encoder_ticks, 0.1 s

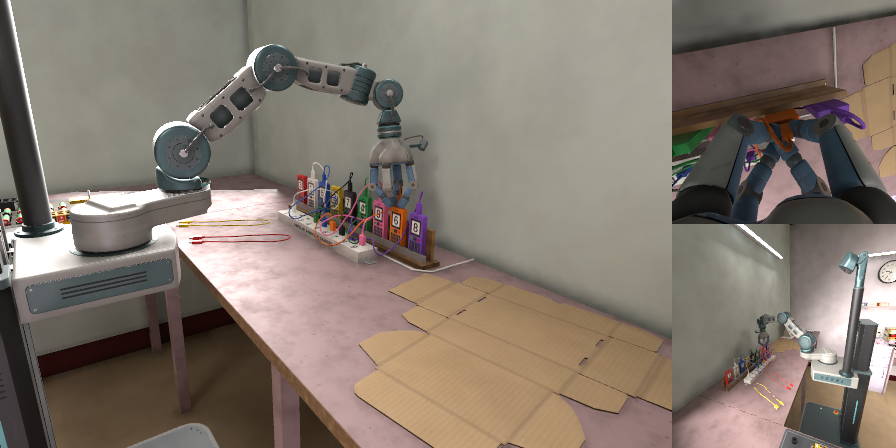R joints -18 29 43 66 23 67 114, 688 -109 140, 1 -15 -99, -83 -55 7, 0, tips 0 -13 154, 19 0 158, 0 -3 146, -11 0 154. Torso joints 575. Base. Camera -42 -921 416, 54 79 -30, 83 -56 1
1848,2372,2537,2797,2305,2814,3349,0,0,-13,154,19,0,158,0,-3,146,-11,0,154,575,0,0,2048

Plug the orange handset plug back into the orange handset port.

1858,2361,2551,2784,2308,2828,3344,0,0,17,131,-33,0,108,0,-28,120,31,0,113,574,0,0,2048
